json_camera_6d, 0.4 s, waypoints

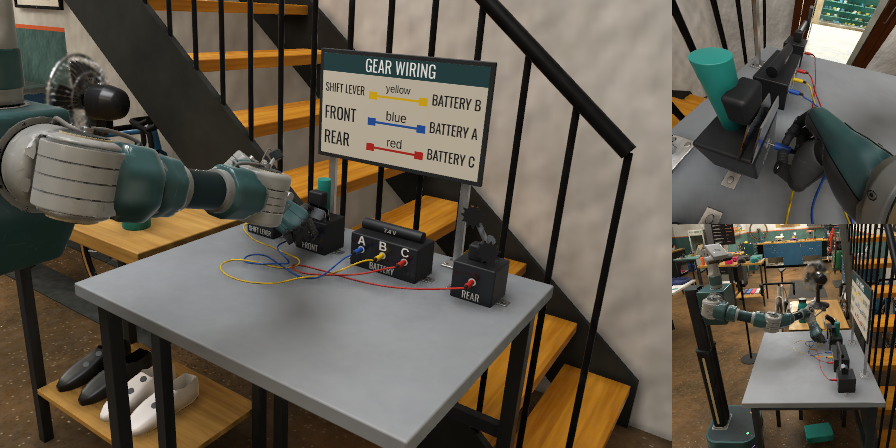R -75 38 1414, 25 71 65, 79 24 -57, 0, tips 18 36 106, 19 56 108, 7 45 64, -10 43 56, -22 41 51. Base. Camera 545, 4 -94 -33
{"arm": {"position": [-0.075, 0.038, 1.414], "rotation": [0.559, -0.658, 0.504, 0.789, 0.236, -0.567], "gripper": 0.000, "thumb": [0.018, 0.036, 0.106], "index": [0.019, 0.056, 0.108], "middle": [0.007, 0.045, 0.064], "ring": [-0.010, 0.043, 0.056], "little": [-0.022, 0.041, 0.051]}, "base": [0.000, 0.000, 0.000]}

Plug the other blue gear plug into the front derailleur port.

{"arm": {"position": [-0.073, 0.038, 1.416], "rotation": [0.563, -0.657, 0.501, 0.786, 0.238, -0.571], "gripper": 0.000, "thumb": [0.020, 0.046, 0.101], "index": [0.021, 0.046, 0.102], "middle": [0.007, 0.045, 0.065], "ring": [-0.010, 0.042, 0.057], "little": [-0.022, 0.041, 0.052]}, "base": [0.000, 0.000, 0.000]}
